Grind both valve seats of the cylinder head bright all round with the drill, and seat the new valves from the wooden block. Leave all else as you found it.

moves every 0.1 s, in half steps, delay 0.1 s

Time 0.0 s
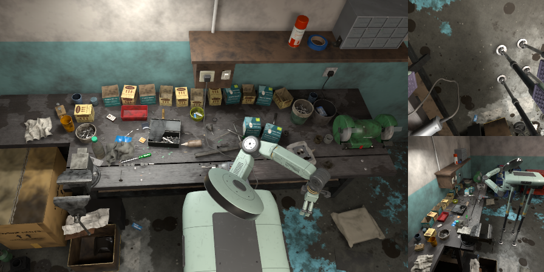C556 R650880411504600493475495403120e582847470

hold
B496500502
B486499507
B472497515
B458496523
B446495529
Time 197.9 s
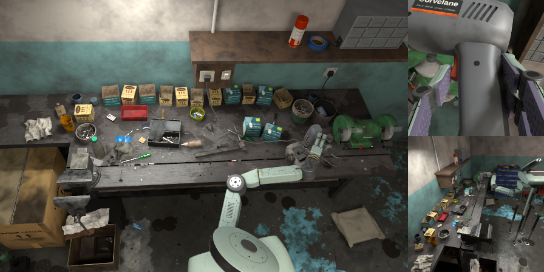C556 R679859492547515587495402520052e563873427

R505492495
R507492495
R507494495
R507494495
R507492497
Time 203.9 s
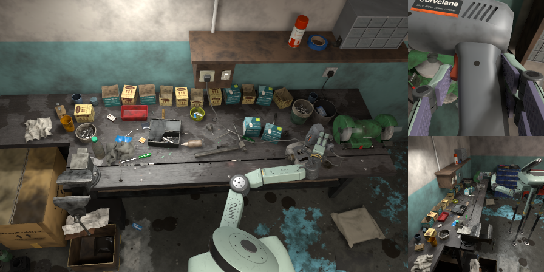C556 R682859494546517587497402521052e567871426

R502490502
R499490504
R499492504
R497492504
R497492504
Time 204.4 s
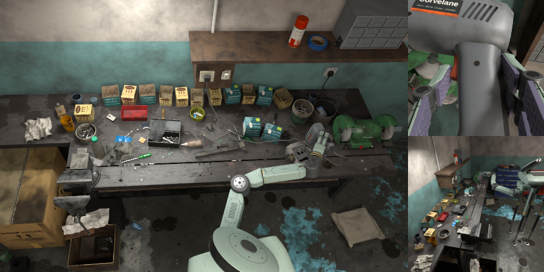C556 R682859495546519587498402522052e568870426

R497490504
R495490503
R495490503
R493490503
R493492503
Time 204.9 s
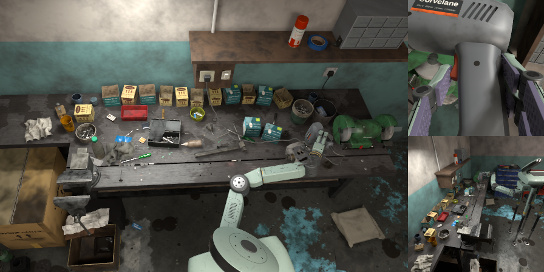C556 R681859496546519587497403523052e567870426

R493492503
R496492501
hold
hold
hold
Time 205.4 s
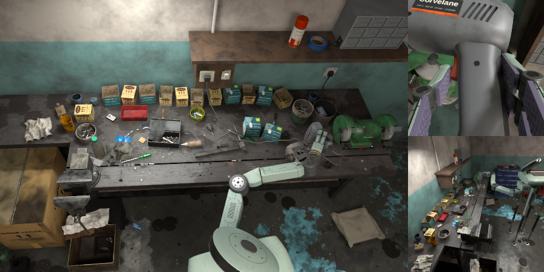C556 R680859497546519587497403523052e566871426

hold
hold
hold
R496492499
R494492499
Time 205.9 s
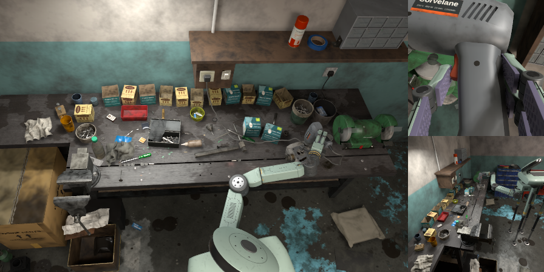C556 R680859497546519587497403523052e566871426

R492492499
R492490499
R492490499
R492492497
R493494495
